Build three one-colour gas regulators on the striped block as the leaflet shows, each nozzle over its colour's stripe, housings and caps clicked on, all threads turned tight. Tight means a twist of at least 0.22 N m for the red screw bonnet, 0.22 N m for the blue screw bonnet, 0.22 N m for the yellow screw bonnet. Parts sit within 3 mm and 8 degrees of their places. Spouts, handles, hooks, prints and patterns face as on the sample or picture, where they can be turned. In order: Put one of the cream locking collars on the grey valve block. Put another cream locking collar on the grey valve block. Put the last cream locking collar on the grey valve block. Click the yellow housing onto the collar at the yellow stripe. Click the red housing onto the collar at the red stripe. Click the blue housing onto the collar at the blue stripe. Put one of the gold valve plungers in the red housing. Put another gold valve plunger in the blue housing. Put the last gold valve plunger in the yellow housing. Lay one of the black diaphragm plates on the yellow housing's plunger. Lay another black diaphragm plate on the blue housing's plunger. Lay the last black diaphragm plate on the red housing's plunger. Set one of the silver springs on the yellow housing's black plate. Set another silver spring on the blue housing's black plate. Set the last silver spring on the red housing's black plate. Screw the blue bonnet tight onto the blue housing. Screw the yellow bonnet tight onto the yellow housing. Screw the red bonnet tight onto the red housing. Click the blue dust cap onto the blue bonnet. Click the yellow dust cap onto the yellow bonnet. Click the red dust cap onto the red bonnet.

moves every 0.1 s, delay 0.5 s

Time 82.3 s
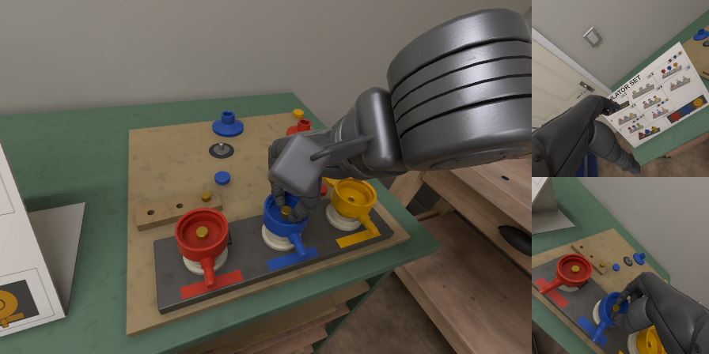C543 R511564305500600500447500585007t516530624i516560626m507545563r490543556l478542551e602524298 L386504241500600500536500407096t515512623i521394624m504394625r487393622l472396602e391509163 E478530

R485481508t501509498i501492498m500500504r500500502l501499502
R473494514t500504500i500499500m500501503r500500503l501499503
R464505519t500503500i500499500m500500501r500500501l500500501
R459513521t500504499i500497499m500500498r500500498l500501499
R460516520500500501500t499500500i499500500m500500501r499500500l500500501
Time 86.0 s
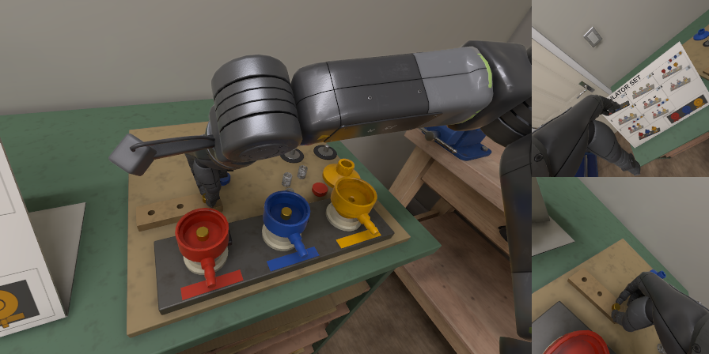C543 R482576319500600500447500585002t515534624i516559626m506543573r490540565l479539559e574522312 L386504241500600500536500407096t515512623i521394624m504394625r487393622l472396602e391509162 E478530

R501485499
R503474499m500500497r500501497l500501498
R506467499e506484490
R516466499i501491497m500500497
R530467498r499501499l500501499
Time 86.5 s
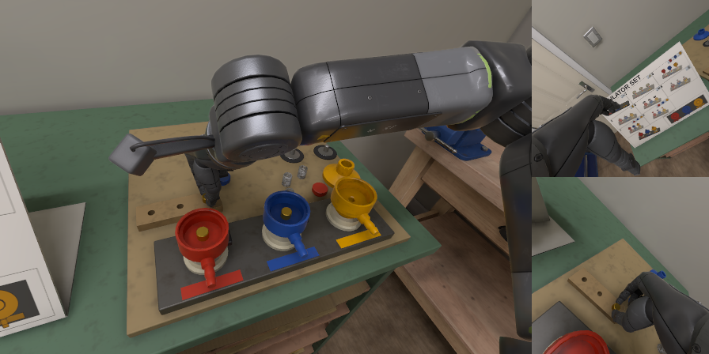C543 R482576319500600500447500585002t515534624i516559625m506544569r491540561l479539555e574522312 L386504241500600500536500407096t515512623i521394624m504394625r487393622l472396602e391509162 E478530

R543475496500499500500
R551483496m500501499r499501499l500501499
R554490495
R554493495
R554494495r500502499l500501500e547522474
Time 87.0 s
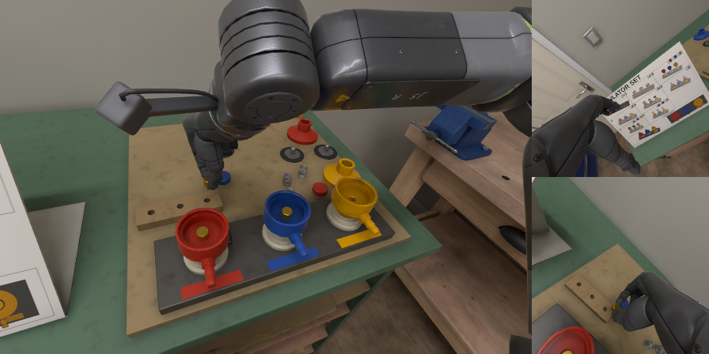C543 R484564319500600500447500585003t515534625i516559625m507544565r491541557l479540552e577516308 L386504241500600500536500407096t515512623i521394624m504394625r487393622l472396602e392509162 E478530

R553493495e543522471
R553494495e540526470
R552497495e537531470
R543504496
R528512498
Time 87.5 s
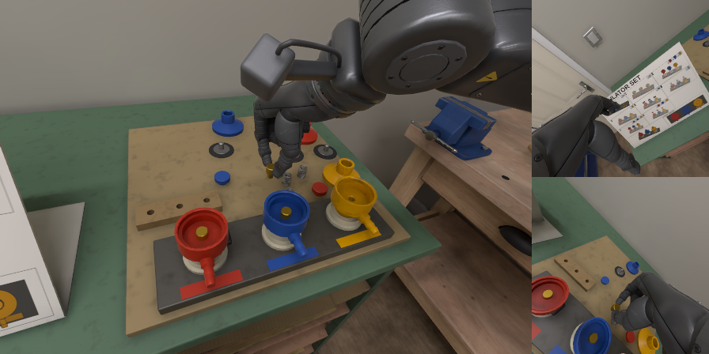C543 R509556317500600500447500584003t515534625i516559625m507545563r490542556l478541551e600523299 L386504241500600500536500407096t515512623i521394624m504394625r487393622l472396602e391509162 E478530

R514515499
R505510500
R501505500
hold
R499500500500499500500
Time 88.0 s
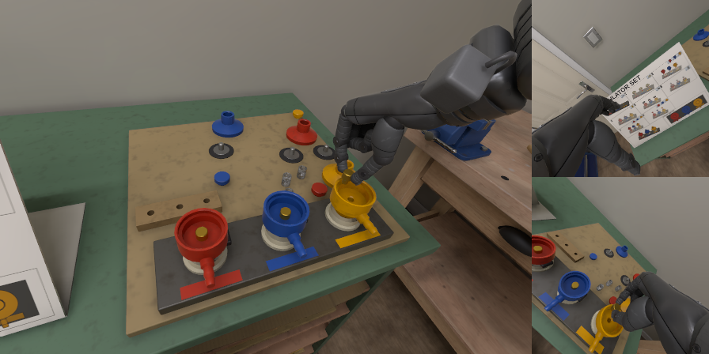C543 R534555315499600500446499584003t515534625i516559625m507545563r490543555l478542551e620537284 L386504241500600500536500407096t515512623i521394624m504394625r487393622l472396602e391510163 E478530

hold
R500500500
hold
hold
hold
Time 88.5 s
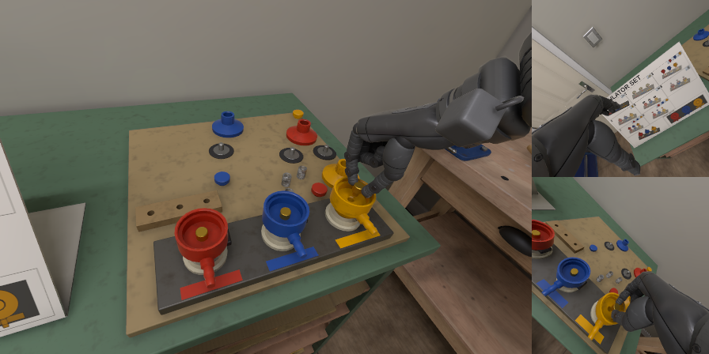C543 R538560315500600500446500584003t515534625i516559625m507545563r490543555l478542551e623542281 L386504241500600500536500407096t515512623i521394624m504394625r487393622l472396602e391510163 E478530

hold
R499499500
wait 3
R500504500
R500508499
R500510499
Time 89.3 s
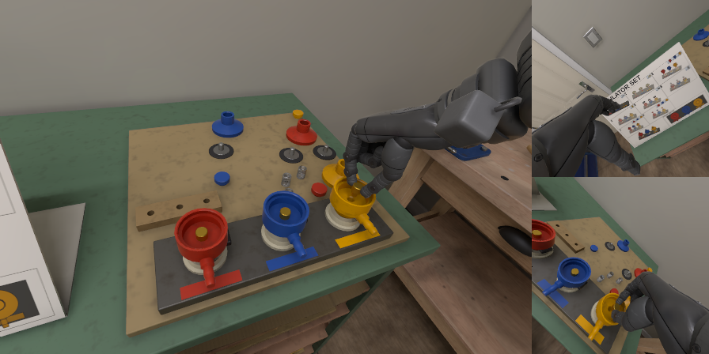C543 R538560315500600500446500584003t515534625i516559625m507545563r490543555l478542551e623542281 L386504241500600500536500407096t515512623i521394624m504394625r487393622l472396602e391510163 E478530

R500508499
R500505500
hold
hold
Rt503509497
hold
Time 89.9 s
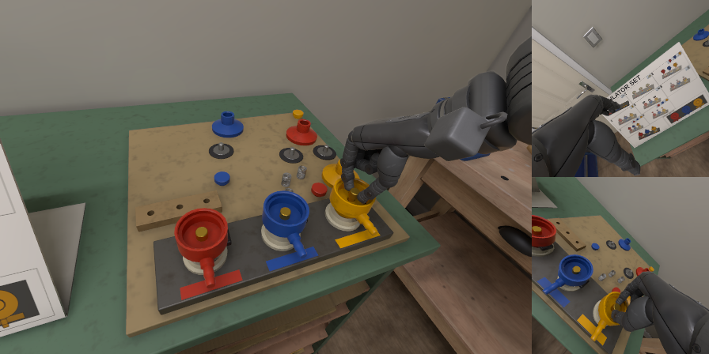C543 R538563315500600500446500584003t515534625i516559625m507545563r490543555l478542551e623543281 L386504241500600500536500407096t515512623i521394624m504394625r487393622l472396602e391510163 E478530

R501500499
R501497498
hold
R501501499
R501504499
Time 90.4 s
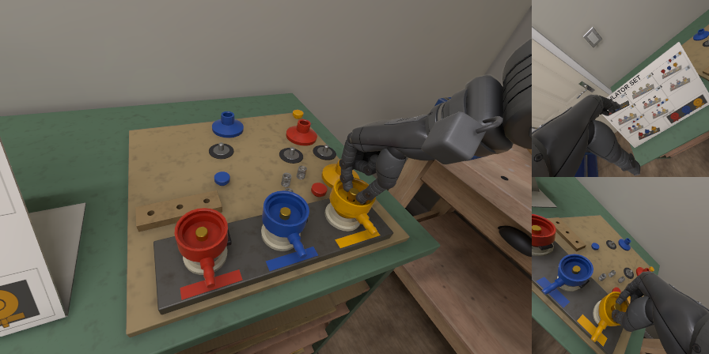C543 R537563315500600500446499584003t514535624i516559625m507545563r490543555l478542551e624544281 L386504241500600500536500407096t515512623i521394624m504394625r487393622l472396602e391510163 E478530

hold
R500503499
hold
hold
R501498499
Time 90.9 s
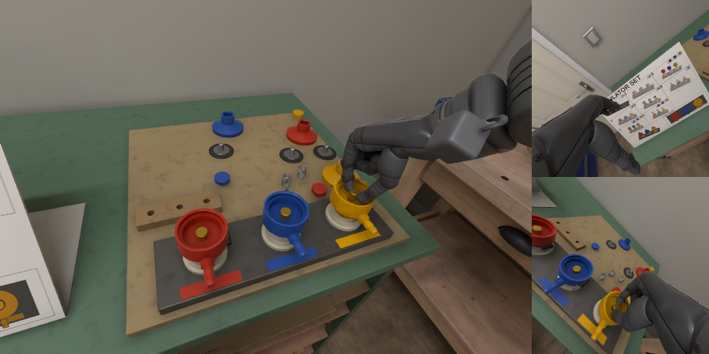C543 R538563315500600500446500584003t516535624i516560626m507545563r490543555l478542551e624544280 L386504241500600500536500407096t515512623i521394624m504394625r487393622l472396602e391510163 E478530

R500495499
R500497500
R499500501t500508498
R499503502
R500504501
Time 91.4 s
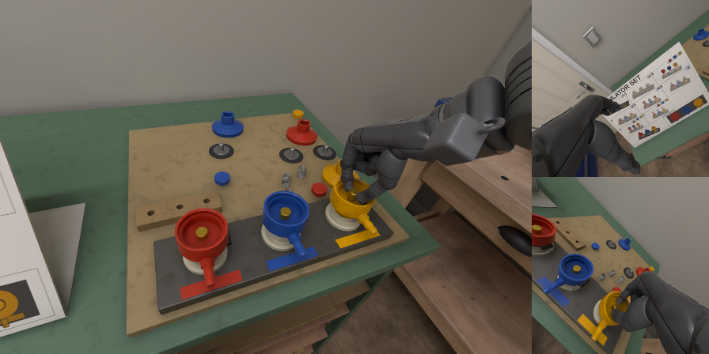C543 R538563315500600500446499584002t516535624i516560626m507545563r490543555l478542551e624544280 L386504241500600500536500407096t515512623i521394624m504394625r487393622l472396602e391510163 E478530

R500503500
hold
hold
hold
R500499500500502500500t501505499i501495499
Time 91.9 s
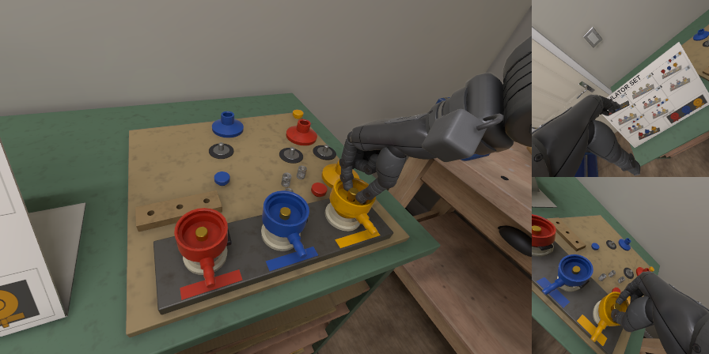C543 R537563315500600500446500584003t515534624i516559625m507545563r490543555l478542551e623543281 L386504241500600500536500407096t515512623i521394624m504394625r487393622l472396602e391510163 E478530

R500500500500503500500t500500499i500499500
R500500500500503500500t500499500i500501500
Rt500498500i500501500
Rt500498500i500502499
Rt500497500i499503500
Rt500495500i499506500m500498503r500498504l501498502
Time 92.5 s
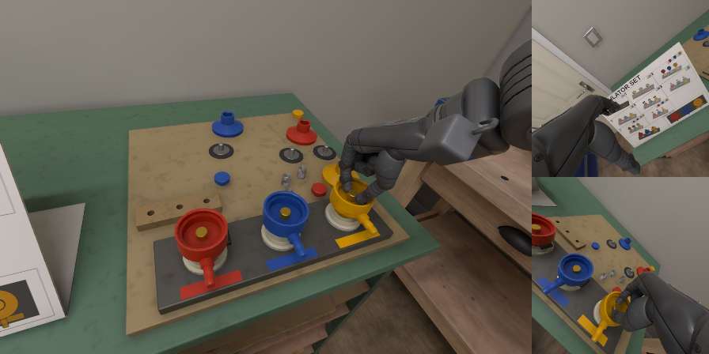C543 R537564315500600500446500584003t515534624i516560626m507545563r490543555l478542551e623544281 L386504241500600500536500407096t515512623i521394624m504394625r487393622l472396602e391510163 E478530

R500497499t500494500m500498505l500499503
R501488499i500505500m500499507r500498507l501498506
R501478501t500494501i500504500l500499504
R501476509t500498501i500501500
R501482520500499500500t500501500i500499500m500500502r500500502l500500502
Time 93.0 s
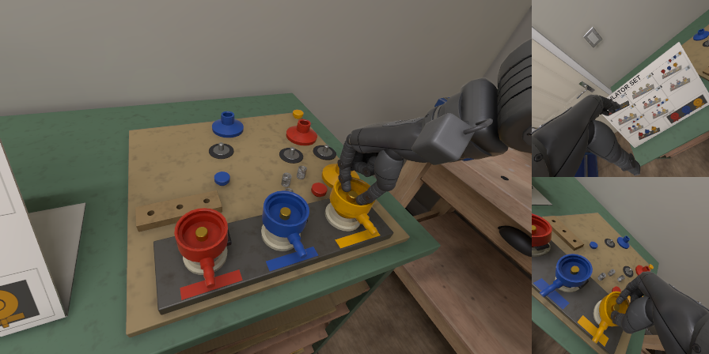C543 R537564315500600500449500586007t515531624i515562625m507545563r490543555l478542551e623543281 L386504241500600500536500407096t515512623i521394624m504394625r487393622l472396602e391510163 E478530

R501494534m500500502r500500502e495494506
R502506544500499500500r500500502
R503513549m499500502l501500501
R503516550m499500502r500499501
R503516550
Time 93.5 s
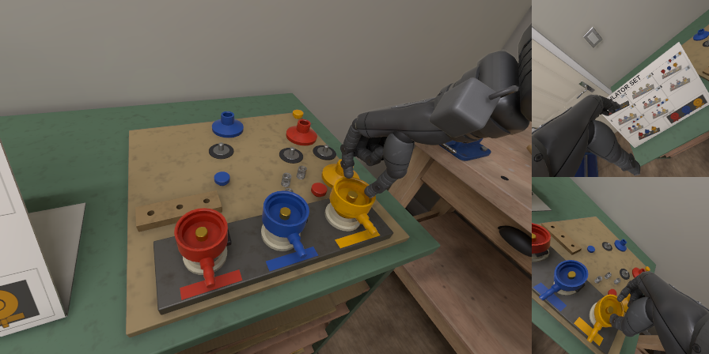C543 R538557316500600500449500586014t515526624i515567625m507543570r490541563l478540557e622541283 L386504241500600500536500407096t515512623i521394624m504394625r487393622l472396602e391510163 E478530

R503516549501499500500l500499501
R503516547e489497512
R502517544501499500500
R502517534
R502516522
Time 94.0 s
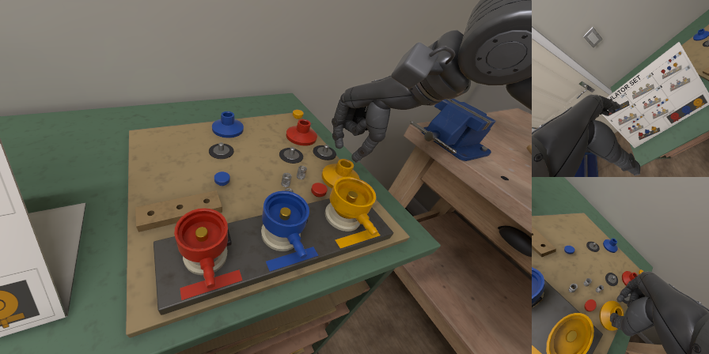C543 R539560338500600499447501585012t515527624i515566625m506543573r490541565l479540559e619540287 L386504241500600500536500407096t515512623i521394624m504394625r487393622l472396602e391510163 E478530

R501512510
R500508502
hold
R500501499
hold
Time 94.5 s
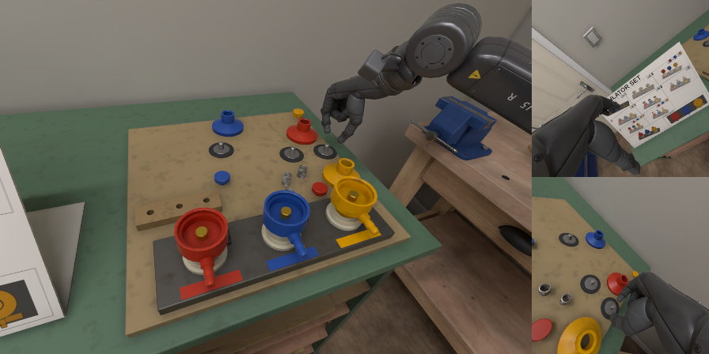C543 R540568360500600499446501584012t515528624i515566625m506543574r490540566l478539559e613539293 L386504241500600500536500407096t515512623i521394624m504394625r487393622l472396602e391509162 E478530

hold
hold
R500504499
R500510499t500502500i500497500
R501513499t500504500i500495500
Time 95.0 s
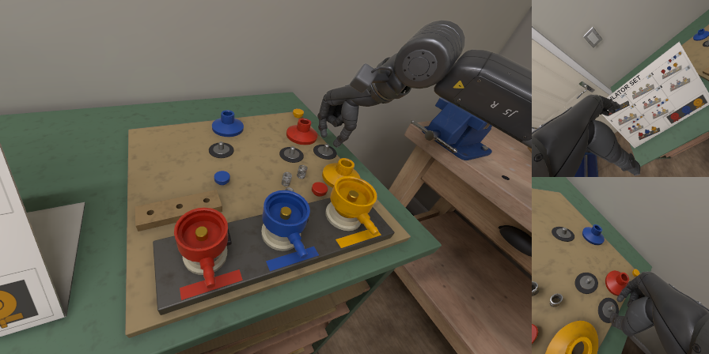C543 R540572363500600500446500584012t515528624i515566625m506543574r490540566l478539560e613540294 L386504241500600500536500407096t515512623i521394624m504394625r487393622l472396602e391509162 E478530

R501511499i500495500
R500506500t500504500i500495500
R500502499t500503500i500495500
Rt500503500i501495500
Rt500503500i501494500
Rt500504500i501494500
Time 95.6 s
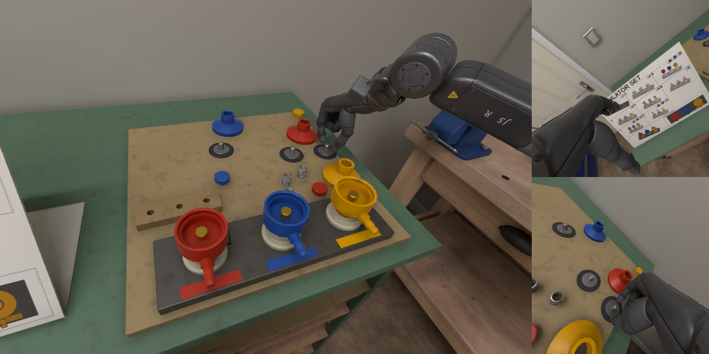C543 R540577363500600500446500584008t515530624i515563626m506543574r490540566l478539560e613541294 L386504241500600500536500407096t515512623i521394624m504394625r487393622l472396602e391509162 E478530

Rt499500500i500498499
Rt500504499i500494498l500501499
Rt501508497i502491496m501500497r500500497l501500497
Rt501509497i501492497l501501497
R501496500t501510497i501491497m500500497r500500497
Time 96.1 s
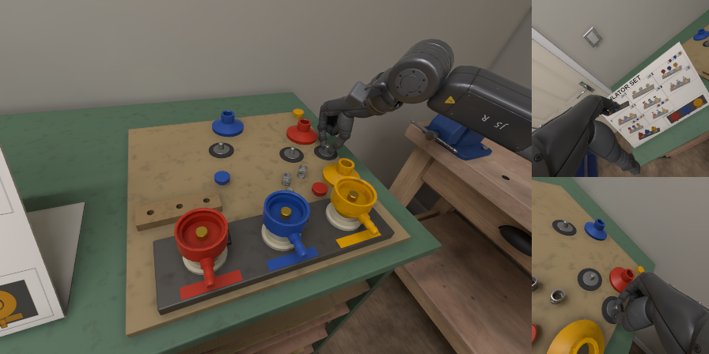C543 R540578363500600500446500584001t515534624i516557626m506543574r490540566l478539560e614542294 L386504241500600500536500407096t515512623i521394624m504394625r487393622l472396602e391509162 E478530

R500490500m500500497r500500497l501501498
R500481496t501509498m500500497l500500498
R499474488m500500497r500500497l500500498
R499471476
R498471463m500500497r500501497l500501498
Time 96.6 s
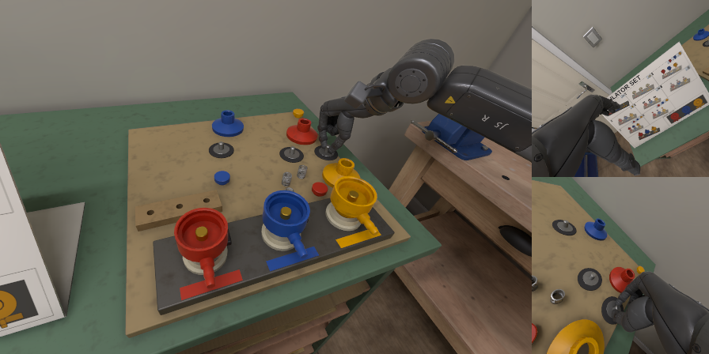C543 R540578363500600500446500584000t515535624i516556625m507543571r490540563l479539557e614542294 L386504241500600500536500407096t515512623i521394624m504394625r487393622l472396602e391509162 E478530

R499474453
R498476449e512496484
R498478449t502509497m500501497r500501498l500501498
R497478448
R497481448
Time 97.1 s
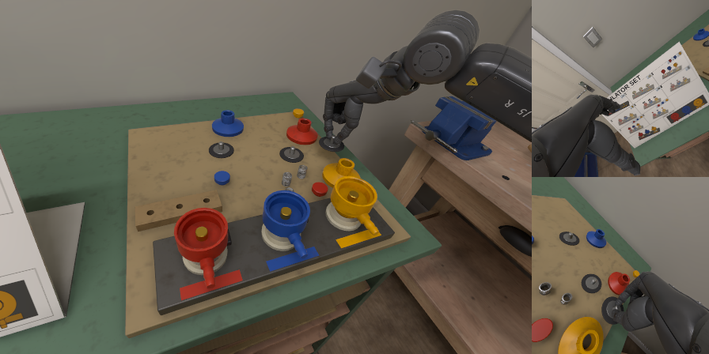C543 R540567356500600500446500584000t515535624i516556626m506543567r490540560l479540554e614540292 L386504241500600500536500407096t515512623i521394624m504394625r487393622l472396602e391509162 E478530

R497482449m500501499r499501499
R498491457
R499503470499499500500
R500511484
R500510494
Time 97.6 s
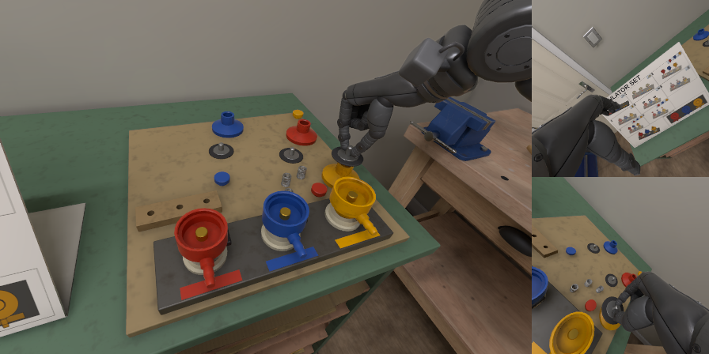C543 R538556331500600501446499584000t515535624i516556626m507544563r490541557l478542551e619539286 L386504241500600500536500407096t515512623i521394624m504394625r487393622l472396602e391510163 E478530

R500506499
hold
hold
hold
R499503500
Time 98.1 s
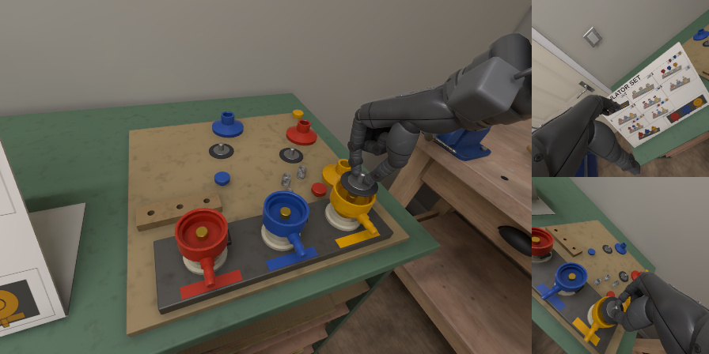C543 R538556315500600501446499584001t515535624i516556626m507545563r490542556l478542551e622540283 L386504241500600500536500407096t515512623i521394624m504394625r487393622l472396602e391510163 E478530

R499506501
R500507501
R500506500
R500504499
hold
hold
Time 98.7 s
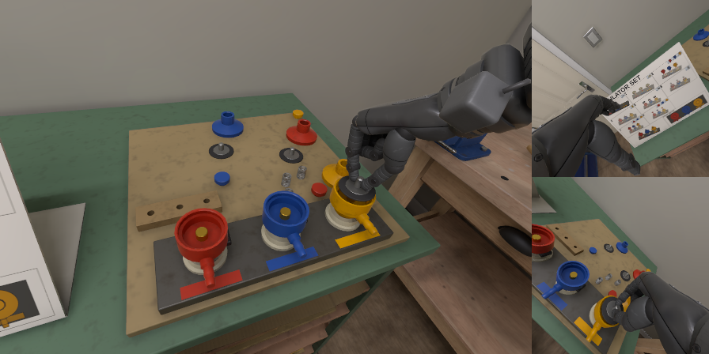C543 R537558315500600500446500584001t515535624i516556626m507545563r490542556l478542551e622541282 L386504241500600500536500407096t515512623i521394624m504394625r487393622l472396602e391510163 E478530

hold
R501499500500502500500t501504499i501495499
R501499500500503500500t500499500i500499500
R500499500500503500500i500501500
Rt500499500i500502500
Rt500498500i499503500
R500498500t500497500i499503500
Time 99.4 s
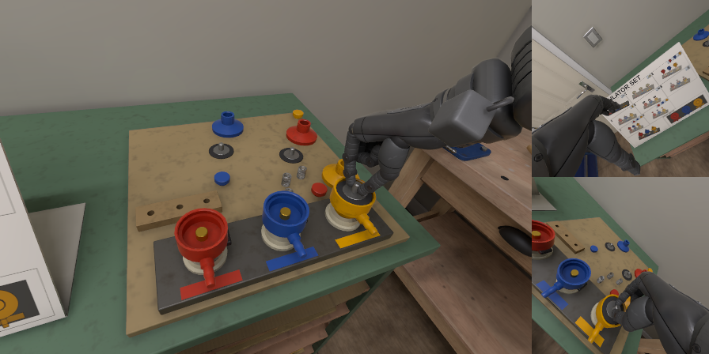C543 R537560315500600500446500584001t515535624i516556626m507545563r490542556l478542551e623542282 L386504241500600500536500407096t515512623i521394624m504394625r487393622l472396602e391510163 E478530

R500489500t500493500i499508499m500498503r500500503l501498502
R499480501t500496500m500499503r500499503l501497503
R496481510m500499507r500499507l500499504e493488507
R492490522l500499503e492487508
R487501534r500500503
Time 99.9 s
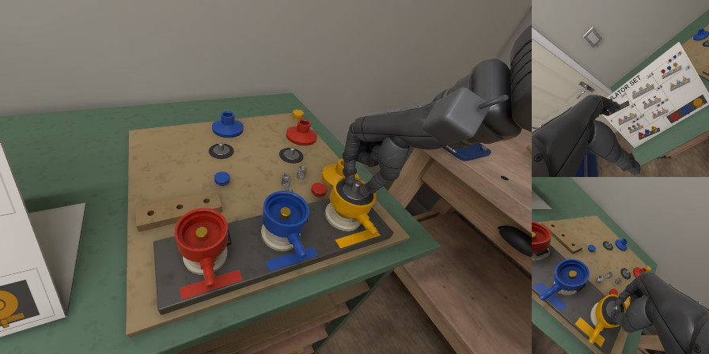C543 R537560315500600500449500586004t515533624i516558626m507545563r490542556l478542551e622542282 L386504241500600500536500407096t515512623i521394624m504394625r487393622l472396602e391510163 E478530

R484508542m500500502r500500502l501500502
R483513544m500500502r500500502l501500502
R483514544
R483515545m499500502r500500502l500500502
R483515544m499500502
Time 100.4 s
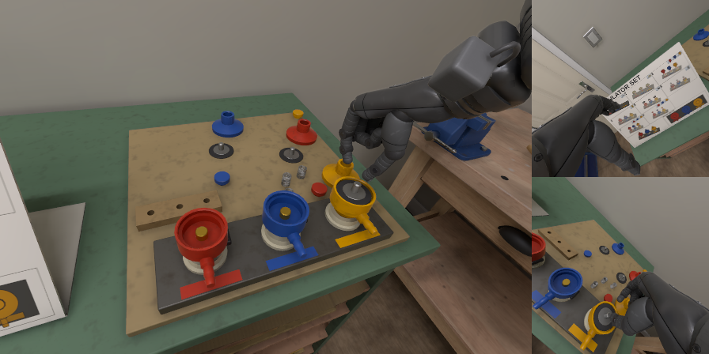C543 R536554320500600500449500586012t515528624i515566625m507544569r490541562l478540555e620537285 L386504241500600500536500407096t515512623i521394624m504394625r487393622l472396602e391510163 E478530

R484517542501501500500m500500502l500500502e480497518
R486519537m500500502e481498516
R490521526e487501511
R495521514
R499515505
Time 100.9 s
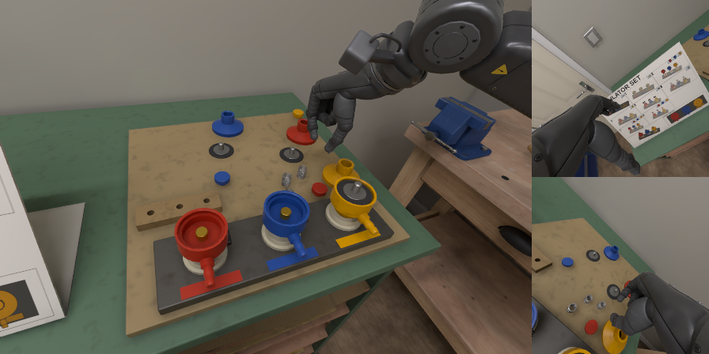C543 R527560342500600499449501586012t515528624i515566625m507543572r490541565l479539558e611534295 L386504241500600500536500407096t515512623i521394624m504394625r487393622l472396602e391509162 E478530

R500508500
hold
R501501499
hold
hold
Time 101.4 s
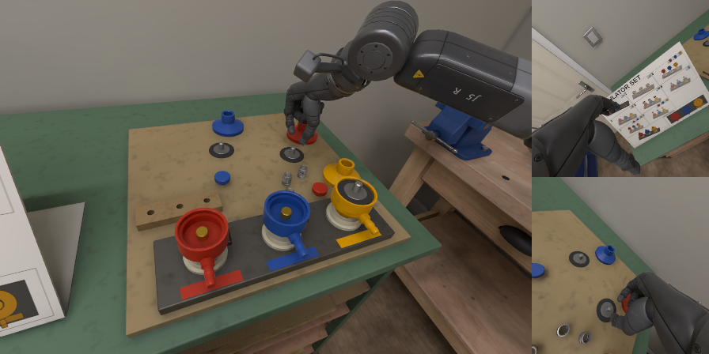C543 R521570358501600499449501586012t515528624i515566625m506543574r490541566l478539560e603534301 L386504241500600500536500407096t515512623i521394624m504394625r487393622l472396602e391509162 E478530

hold
hold
hold
hold
R501498498
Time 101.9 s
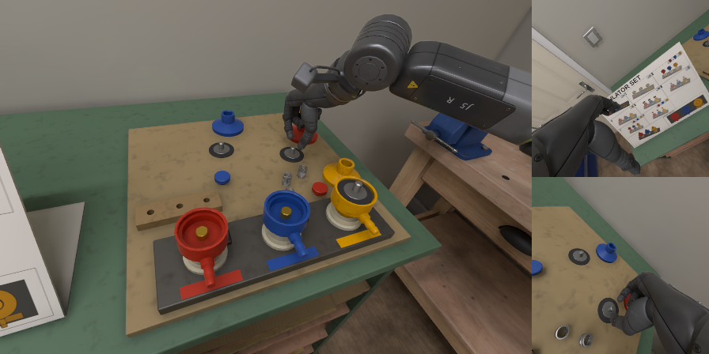C543 R521572358500600500449500586012t515528624i515566625m506543574r490541566l478539560e603535302 L386504241500600500536500407096t515512623i521394624m504394625r487393622l472396602e391509162 E478530

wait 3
R500505499
R500511499t500503500i500498500
R500514499t500505500i500496500
R500511500i500496500
R501507499t500505500i500495500
Rt500504500i500495500
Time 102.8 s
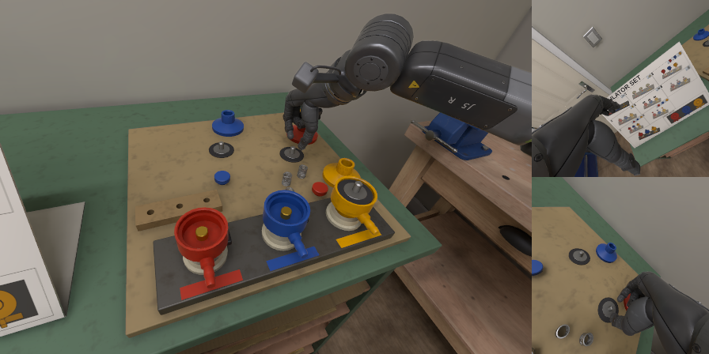C543 R521572358500600500449500586012t515528624i515566625m506543574r490541566l478539560e603535301 L386504241500600500536500407096t515512623i521394624m504394625r487393622l472396602e391509162 E478530

Rt500504500i500495500
Rt500504500i501495500
Rt500504500i500498500
Rt500503499i500496499
Rt501507497i501492497m500500497r500500498l501500498
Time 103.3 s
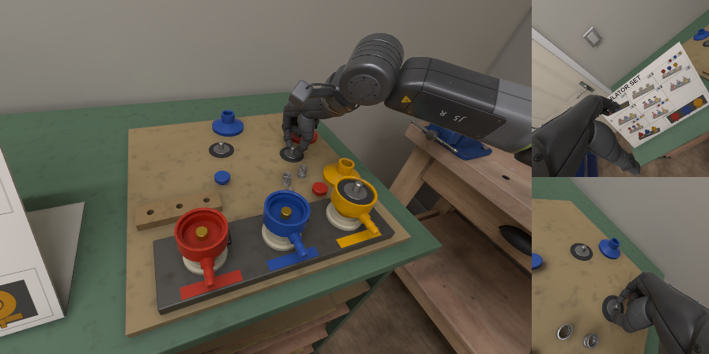C543 R521578358500600500449500586005t515533624i515562625m506543574r490541566l478539560e604537302 L386504241500600500536500407096t515512623i521394624m504394625r487393622l472396602e391509162 E478530

Rt501508497i502491497r500500497
Rt501509497i502491497m500500497l501501497
R500495500m500500497r500500497l501501497
R500490499m500500497r500500497
R499481494m500500497l500500498
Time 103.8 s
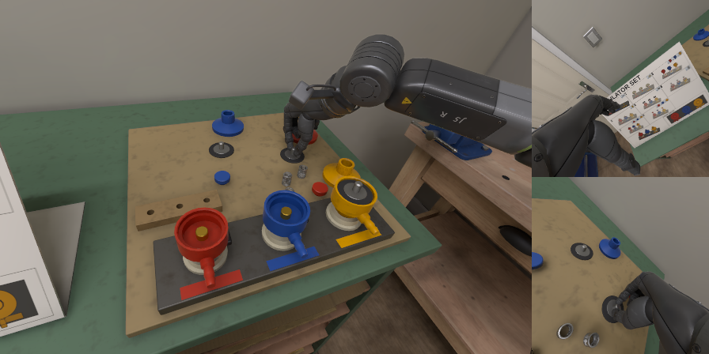C543 R521578358500600500449500586000t515536625i516559626m506543574r490541566l478539560e604537302 L386504241500600500536500407096t515512623i521394624m504394625r487393622l472396602e391509162 E478530

R498473486m500500497r500500497l500500498
R496469473
R494471459m500500497r500501497l500501498
R493475449500501500500e505486491
R492478445m500500497r500501498l500501498e504484491
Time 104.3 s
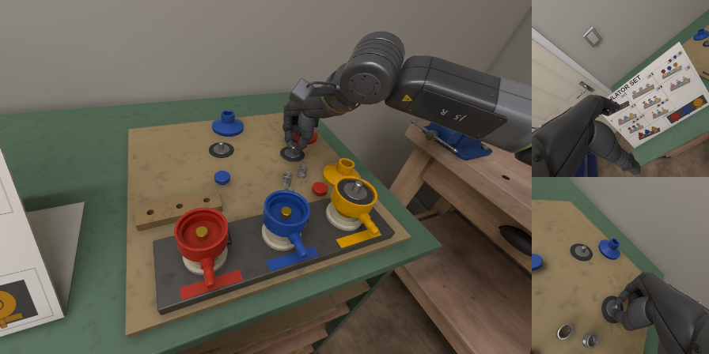C543 R521576358500600500449500586000t515536624i517557625m506544569r490541562l479540556e604536302 L386504241500600500536500407096t515512623i521394624m504394625r487393622l472396602e391509162 E478530

R491478445
R491479445
R491480445t502509497m500501499r500501499l500501499
R491482445
R492491452499500500500e492480496
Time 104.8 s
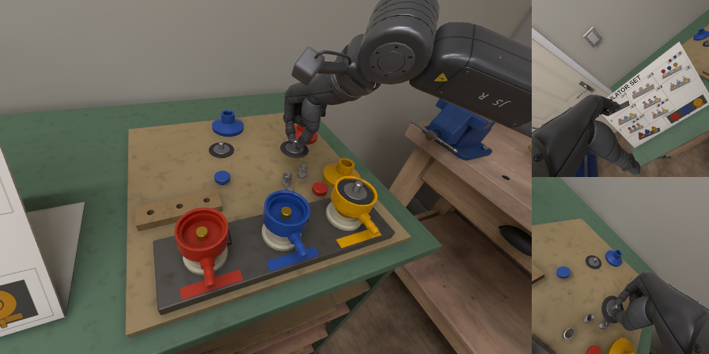C543 R518563342500600500450500586000t515536624i517557625m506544565r490541558l478541553e605531299 L386504241500600500536500407096t515512623i521394624m504394625r487393622l472396602e391509162 E478530

R495503466
R497510481
R499509493
R500505499
R501502500
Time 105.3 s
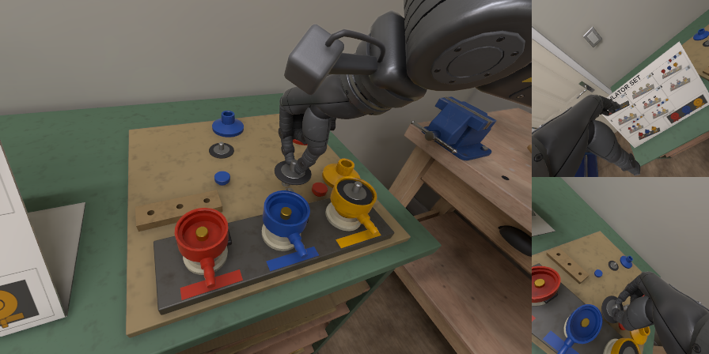C543 R513553314500600501450499587000t515537624i517557625m506544563r490542557l478542551e603523297 L386504241500600500536500407096t515512623i521394624m504394625r487393622l472396602e391509162 E478530

hold
hold
hold
hold
hold
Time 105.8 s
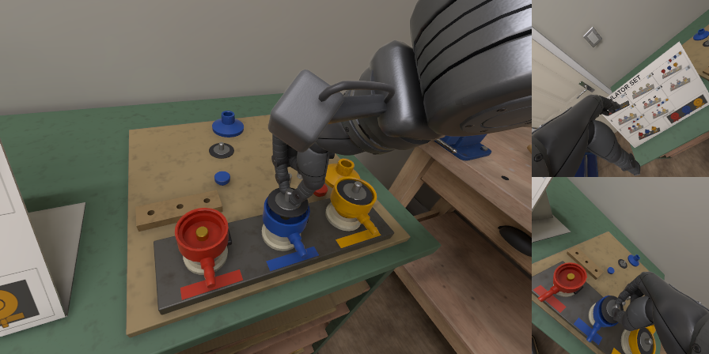C543 R511556305500600500450500587000t515537624i517557625m506545563r490542556l478542551e602520296 L386504241500600500536500407096t515512623i521394624m504394625r487393622l472396602e391509163 E478530

R501500500
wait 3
R501503501
R501506501
R501508500
R501506500
R501504500
Rt503509498r499501499
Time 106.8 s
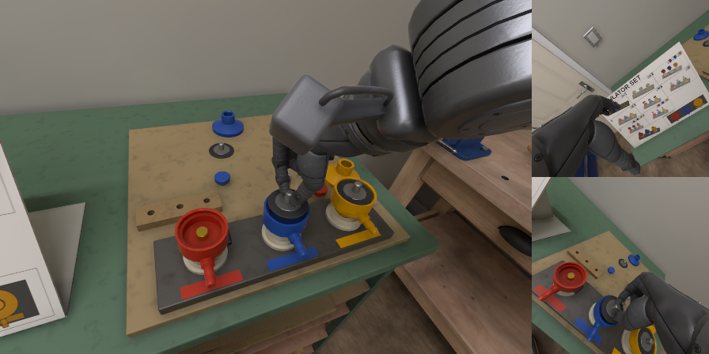C543 R512557305500600500450500587000t515537624i517557625m506545563r490542556l478542551e602520296 L386504241500600500536500407096t515512623i521394624m504394625r487393622l472396602e391509163 E478530

hold
hold
R500499500500499500500t501505499i500496499
R500499500500498500500t499500500i500499500r501500500
R501499500500498500500t499499500i500501500
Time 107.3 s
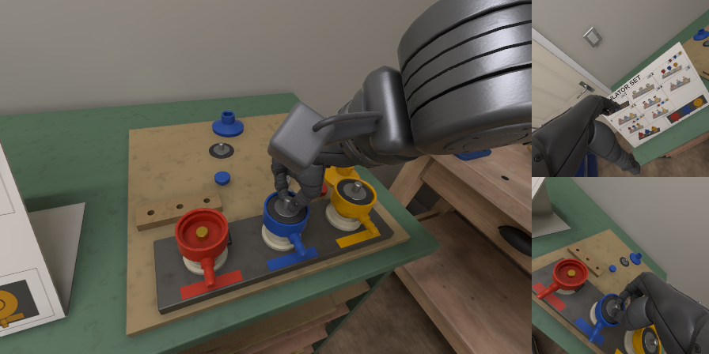C543 R512560305500600500450500587000t515536624i517557625m506545563r490542556l478542551e602522297 L386504241500600500536500407096t515512623i521394624m504394625r487393622l472396602e391509163 E478530

Rt499499499i500502499
Rt500498499i500502499
R500498499t500497499i500503500
R500488499t500494500i499506500m500500503r499500503l500498503
R499479501m500500505r499499504l500499503
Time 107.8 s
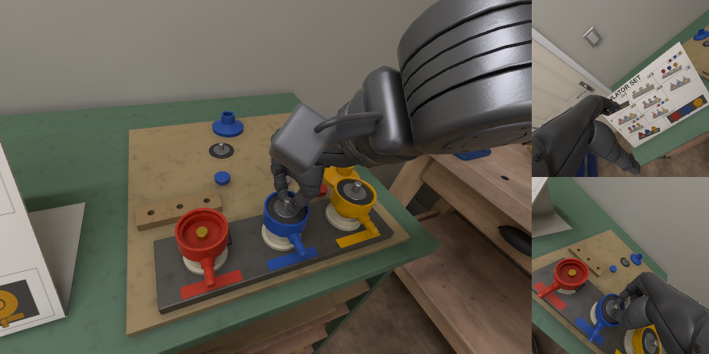C543 R512560305500600500449500586001t516535625i516558626m506545563r490543556l478542551e602522297 L386504241500600500536500407096t515512623i521394624m504394625r487393622l472396602e391509163 E478530

R495481511i499504500m500497506r500498507l501498506
R489489522m500499506l501500504e490494505
R482500533m500501504r500500503l500500503e485497510
R478506541m500501504r500500502l500500502e481500514
R476511545r500500502e478504517
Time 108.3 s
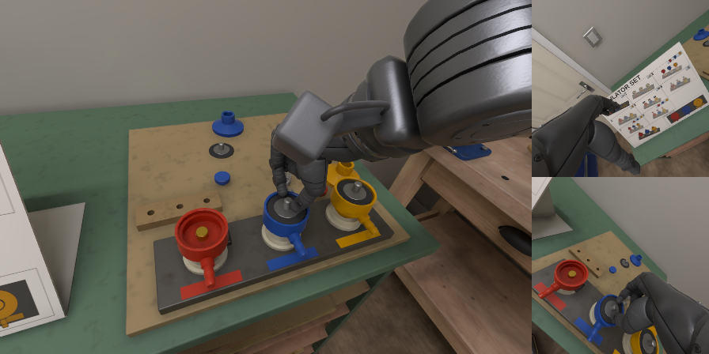C543 R512557305500600500448500586008t515530624i516563625m506545564r490543557l478541552e602522297 L386504241500600500536500407096t515512623i521394624m504394625r487393622l472396602e391509163 E478530

R476511545m500500502r500499503e477503516
R476511545m500500502r500499501l500500501
R476511545501501501500r500499501
R477511544
R477512544l501499501
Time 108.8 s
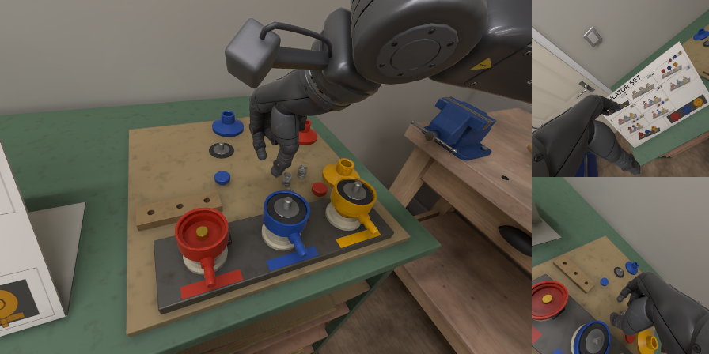C543 R504555320500600499448501586012t515528624i516566625m506544572r490541564l478540558e596519301 L386504241500600500536500407096t515512623i521394624m504394625r487393622l472396602e391510163 E478530

R477514542
R479517538
R486519527
R493519515e489506505
R498515505
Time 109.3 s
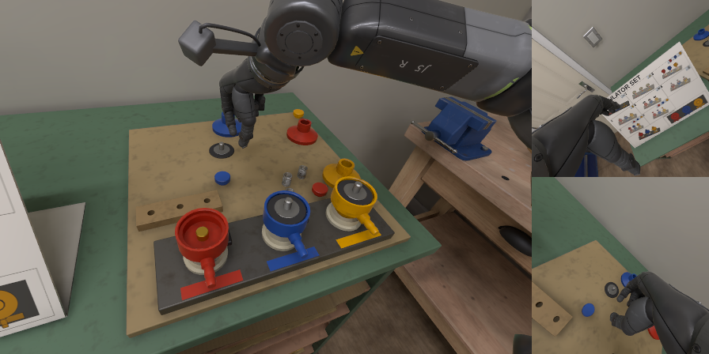C543 R491561343500600499449501586011t515528624i516566625m507543574r490540566l478540559e583522309 L386504241500600500536500407096t515512623i521394624m504394625r487393622l472396602e391509162 E478530

R500508501
R501503499
R502501499500501500500
hold
hold
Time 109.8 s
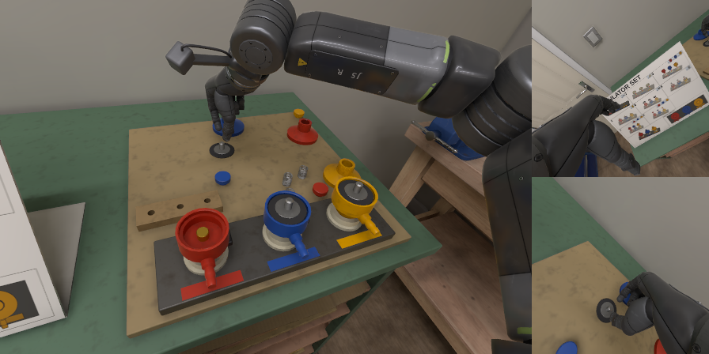C543 R483571357500600499449501586011t515528624i516566625m507543574r490540566l479539560e572526314 L386504241500600500536500407096t515512623i521394624m504394625r487393622l472396602e392509162 E478530

hold
hold
hold
hold
R501498499
hold
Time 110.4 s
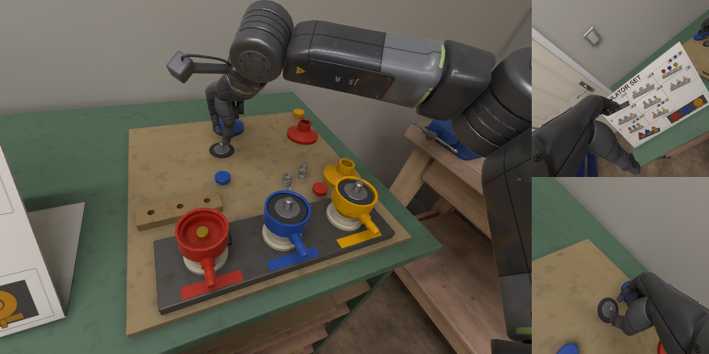C543 R483572357500600500450500586011t515528624i516566625m507543574r490540566l479539560e572527314 L386504241500600500536500407096t515512623i521394624m504394625r487393622l472396602e391509162 E478530

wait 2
R501505499
R501511499t500502500i500498500
R501514500t500504500i500496500
R501511500
R501506499t500504500i500496500
R501502499t499503500i500496500
Rt499503500i500496500
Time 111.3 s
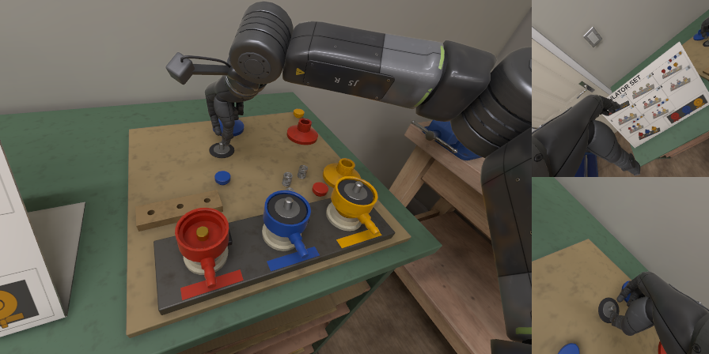C543 R483574357500600500450500586011t515528624i516566625m507543574r490540566l479539560e572527314 L386504241500600500536500407096t515512623i521394624m504394625r487393622l472396602e392509162 E478530

Rt499504500i500495500
Rt500504500i500495500
Rt501500500i500499500
Rt501504498i501496498m500500499r500500499l500500499
Rt501508497i501492496m500500497r500500497l500500497
